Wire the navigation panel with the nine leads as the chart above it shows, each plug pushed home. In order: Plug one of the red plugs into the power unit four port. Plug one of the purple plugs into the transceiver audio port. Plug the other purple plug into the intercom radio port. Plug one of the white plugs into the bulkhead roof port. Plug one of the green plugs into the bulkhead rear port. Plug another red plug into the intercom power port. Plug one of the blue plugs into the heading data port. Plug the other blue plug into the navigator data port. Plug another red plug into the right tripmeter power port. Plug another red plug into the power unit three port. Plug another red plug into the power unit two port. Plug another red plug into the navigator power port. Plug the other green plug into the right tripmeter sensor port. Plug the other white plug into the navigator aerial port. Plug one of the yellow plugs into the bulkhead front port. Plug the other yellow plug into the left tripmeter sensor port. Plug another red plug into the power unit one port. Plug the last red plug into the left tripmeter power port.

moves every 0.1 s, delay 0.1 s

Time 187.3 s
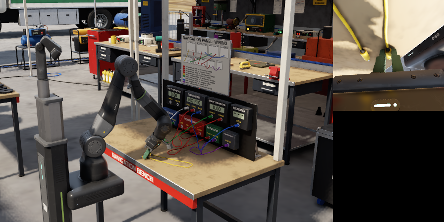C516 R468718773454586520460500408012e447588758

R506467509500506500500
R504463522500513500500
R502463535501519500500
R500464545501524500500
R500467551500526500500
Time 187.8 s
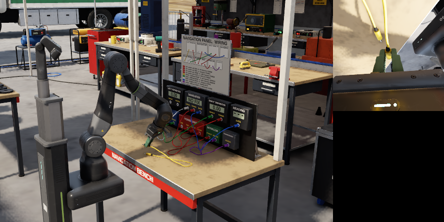C516 R471701782458587528444500417012e433582753

R500474554500527500500
R501482556501528500500
R501491559501528500500
R501497561501528500500
R501499562501528500500
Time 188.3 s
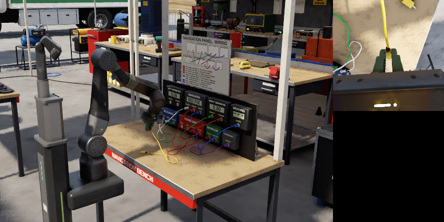C516 R471689811477587544411500454012e420579753

R501500561501528499500
R501500561500527499500
R501500561500527500500
R501501560501528500500
R501502559501528499500
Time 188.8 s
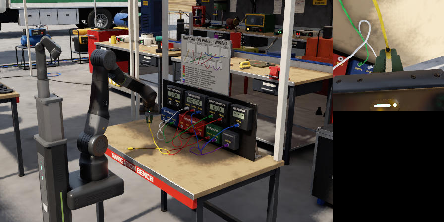C516 R472689844501587549400499504012e419580763

R501504559501528499500
R501507559501527499500
R501511558501527499500
R501512557501527499500
R503513555501526499500
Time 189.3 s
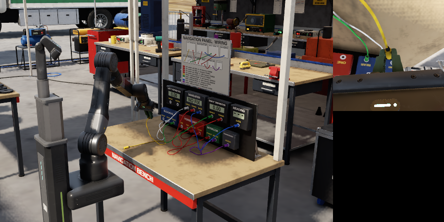C516 R472692876526587542415500552012e418588786

R505514552500524499500
R511516543500517500500
R517517533501510500500
R522517523501505500500
R520516516
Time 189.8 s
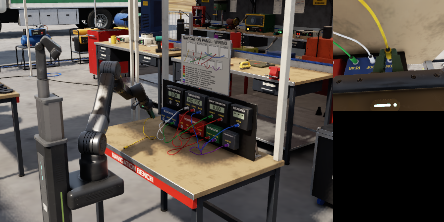C516 R477700901539587530439500579012e420604810

R515512510
R509507505
hold
hold
R500499499
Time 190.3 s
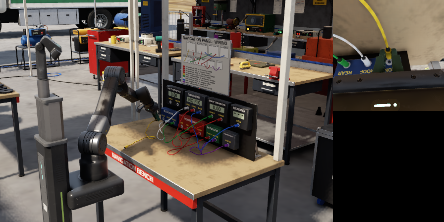C516 R484706907540587530441500580012e425611817

hold
hold
R503499501500501499500
R506499503501501499500
R507499504
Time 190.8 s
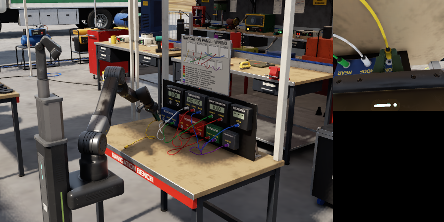C516 R484706907541587529441500581012e425612817

R507498504
R508499505
R510500507
R511500508
R511500508
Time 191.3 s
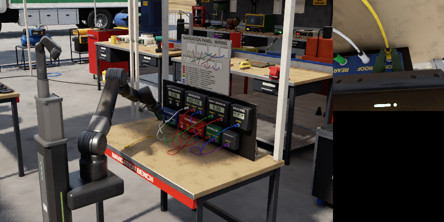C516 R488706910541586529441500581012e427615819

R509500506
hold
hold
R503500503
R500500500502500499516
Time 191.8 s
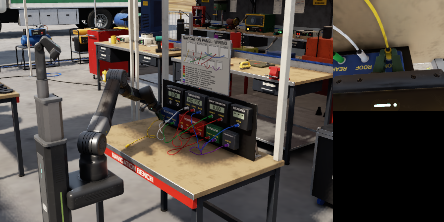C516 R489706910540587529441500581012e428616820

R500499500
hold
hold
R499498497
R497495496
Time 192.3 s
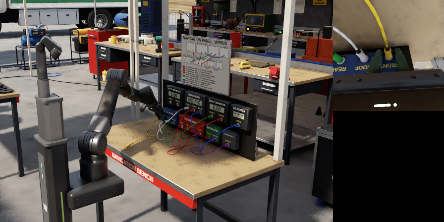C516 R489706911541586530442500581028e427616820

R493490494500501500500
R487483487500504500500
R482478479500508500507
R477477469500517500500
R474480460500525500509
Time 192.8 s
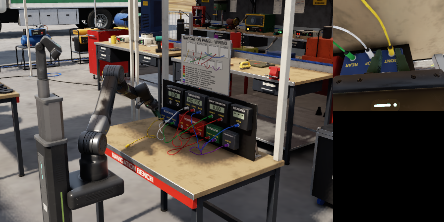C516 R483699904543586526449500586028e424609815

R473487453500530500500
R473494449499532500500
R472500447499533500500
R472503445500533501500
R472504444500533501500
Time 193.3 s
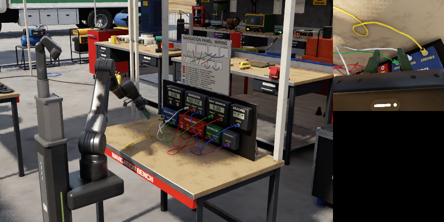C516 R468695879551586499503499600037e414599805

R471504445499534501500
R470505445499534500500
R469505445499534500500
R469504446500533501500
R470504447500533501500
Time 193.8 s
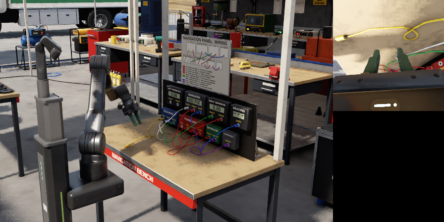C516 R453697850541586470560499580037e408593797

R471506449500532501500
R473508453499531501500
R480513462499528501500
R488517471500524501500
R494516482500517501500
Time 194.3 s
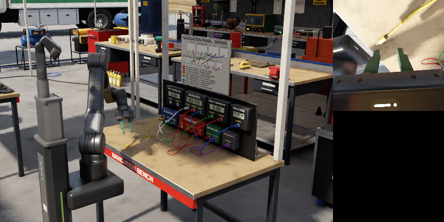C516 R439702826519587454593499537037e407589789

R498512490500510501500
R500507496500505500500
hold
hold
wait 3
R501499498
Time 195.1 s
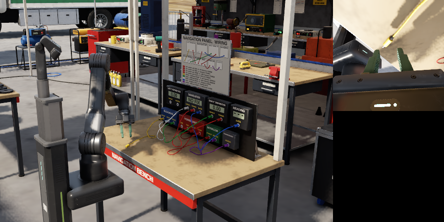C516 R439707823512587452597500524037e409590791

hold
hold
hold
R501506496500499500500
R501513493
R501518491499499500500
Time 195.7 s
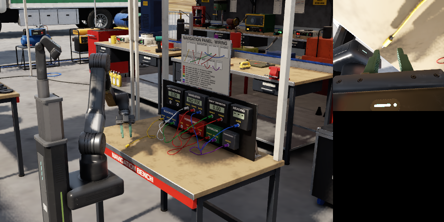C516 R439708822512587452597500524037e409590791

R502520491499498500500
R502518492
R502513492
R501509494
R501506496500500500463
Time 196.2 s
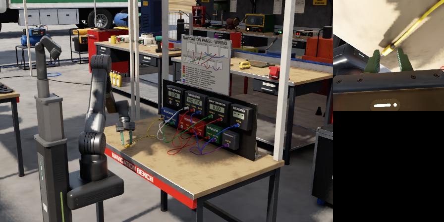C516 R440717818513586451597500526037e410593796

R501503497
hold
R500500499
hold
hold
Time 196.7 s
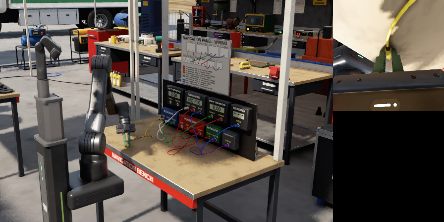C516 R440719817514586451596500526012e410593797

R500499500
R499494501
R499486503500499500500
R501472506500496500500
R504460511500491500500
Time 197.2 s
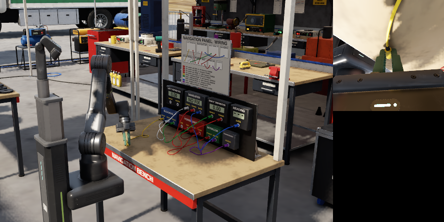C516 R440716818514586451596500527012e410592795

R509452516500481500500
R515448520500472500500
R519447523500466500500
R522449526500462500500
R527459533500460500500
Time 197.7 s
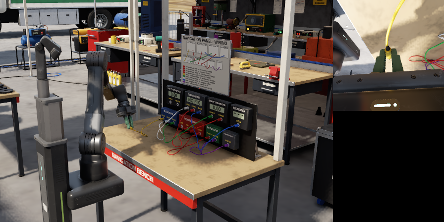C516 R446691828531587461579500562012e406585781

R532469540500461499500
R536480547500461499500
R538486551501460500500
R539489553501460500500
R539489554501461500500
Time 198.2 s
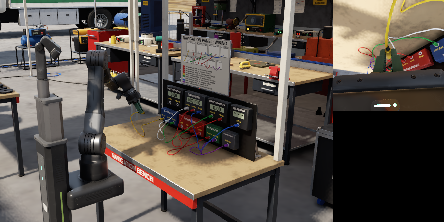C516 R463676850549587491517501599012e409584778

R538489554501461500500
R537490552501462500500
R536493547501468500500
R535497541501477500500
R532502532501487500500
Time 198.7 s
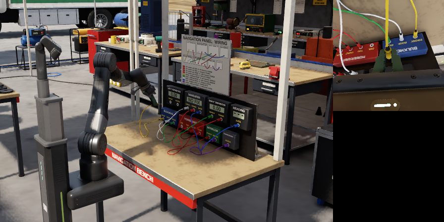C516 R483670878543587524451501587012e418589787

R527505523501494500500
R519504514
R512502507
R505500502
R501500500
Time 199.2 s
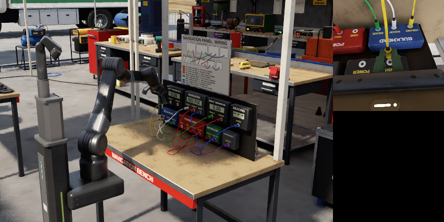C516 R495672890540587530440500580012e426596797

hold
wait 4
R499498498
hold
hold
R500499499
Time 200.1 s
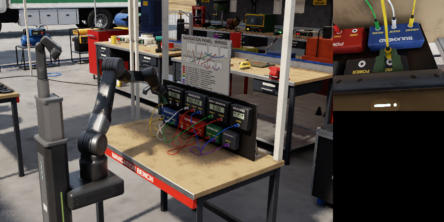C516 R495672890540587530440500580012e426596797

hold
R503499501
R506499504
R508500505499500501500
R508499505
R509499505
R510498506
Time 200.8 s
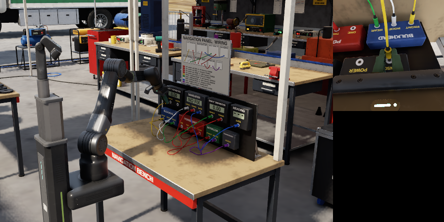C516 R498672893539587529440500580012e428598800

R512499508
R511500507
R509500506
hold
hold
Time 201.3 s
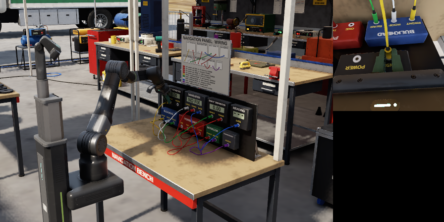C516 R501672895538588528440500580012e430601803

hold
hold
R504499502
R501499499502500498516
R500499499
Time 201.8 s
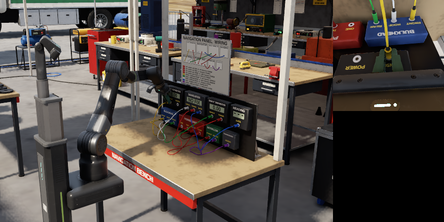C516 R501672895538588528440500580012e430601803

hold
hold
R499498498
R496494496
R492489493
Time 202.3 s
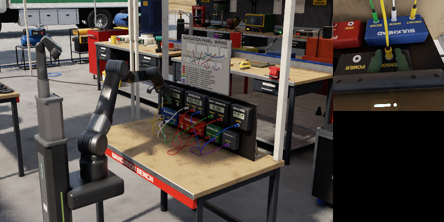C516 R501672895539587529440500580028e430600802

R484484487
R475481480
R465482473
R457486468
R452489468500499501500
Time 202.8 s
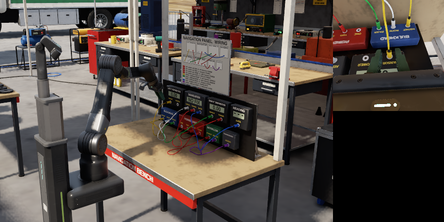C516 R488664885540587529440500580028e422592792

R449491473499497501500
R445494486499492501500
R441496500498488502500
R437498509497485503500
R434499513497484503500
